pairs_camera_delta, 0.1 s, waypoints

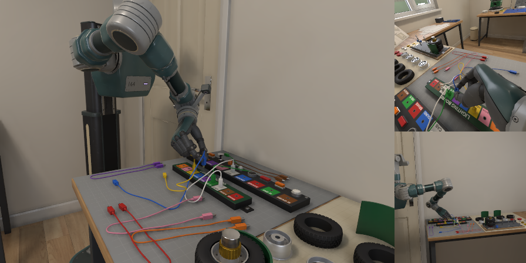R 13 71 681, 53 81 -27, -62 15 -77, 0, tips 15 37 124, 16 57 125, 7 45 63, -10 43 57, -22 42 51. Base. Camera 293, 3 -98 -21

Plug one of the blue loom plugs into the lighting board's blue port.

position x=-9 y=+17 z=+26 rotation rx=+0.5 ry=+0.3 rz=+0.3 thumb thumb_x=+1 thumb_y=+7 thumb_z=-2 index index_x=+0 index_y=-5 index_z=-2 middle middle_x=+0 middle_y=+0 middle_z=+0 ring ring_x=+0 ring_y=-1 ring_z=+1 little little_x=+0 little_y=+0 little_z=+0 | base forward=+0 left=+0 turn_left=+0.0
